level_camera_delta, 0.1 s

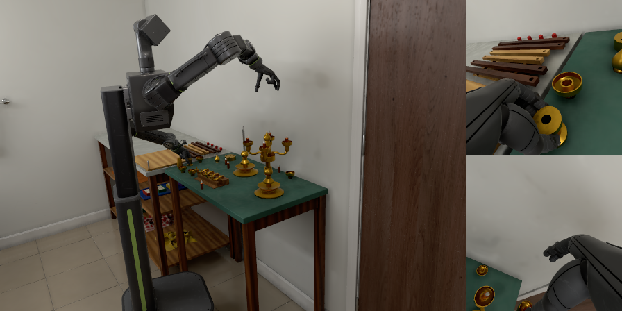R 139 212 1693, 0 100 0, 95 0 31, 81, tips 13 -11 103, 20 89 104, 5 90 105, -8 34 56, -18 33 50. L -309 671 2131, 37 93 -5, -13 0 -99, 16, tips 13 -22 104, 20 -51 105, 5 -50 105, -8 -34 49, -18 -33 45. Base. Camera 695, -2 29 96, 100 6 0

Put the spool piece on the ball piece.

R500500500t500500500i500500500m500500500r500500500l500500500 L500486501500500500486t502482495i498509497m499509496r500499499l500499499 B500500500
